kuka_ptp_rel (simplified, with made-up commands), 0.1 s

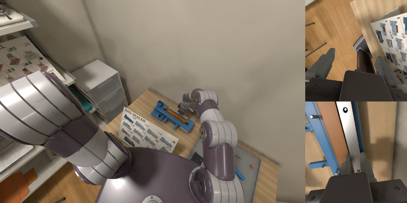R joints -9 62 24 59 1 35 -56, 542 -113 87, 0 1 -100, 90 -43 0, 21. L joints 64 -16 26 121 0 49 -35, 172 412 390, 0 1 -100, 48 -88 0, 94. Torso joints 799. Base. Camera 15 18 907, 59 13 -80, 22 -97 0

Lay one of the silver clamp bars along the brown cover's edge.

R: PTP_REL {A1 0.02, A2 0.11, A3 -0.08, A4 -0.11, A5 0.00, A6 0.15, A7 -0.04}
R: GRIP(31.1)
